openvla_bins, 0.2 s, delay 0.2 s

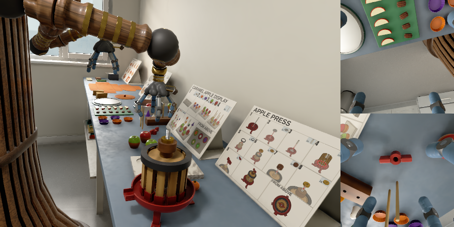R -81 4 1274, -11 95 28, -97 -4 -24, 136, tips 0 -82 179, 73 0 179, 0 73 179, -73 0 179. L -424 -283 1525, -9 96 28, 78 24 -58, 195, tips 0 110 179, 110 0 179, 0 -110 179, -110 0 179. Base. Camera 479, 9 -96 -28

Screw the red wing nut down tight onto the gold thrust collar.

128 129 128 128 128 128 137 128 133 128 122 128 128 128 122 128 134 128 128 128 128 128 128 128 128 255 128 128 128 128 128 128 128 128 128 128 128 128 128 128 128
